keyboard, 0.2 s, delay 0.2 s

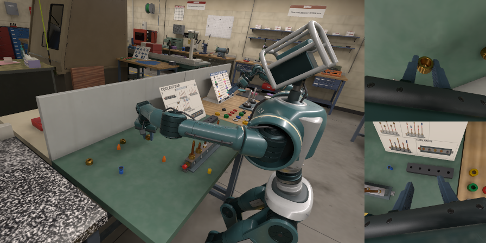R 354 322 1247, -60 79 14, 22 -1 98, 50. L -131 535 920, 7 94 33, -97 -1 24, 29. Base. Camera 586, 4 42 91, 99 -10 0

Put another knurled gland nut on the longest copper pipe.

L> d1 s1 e1 x29
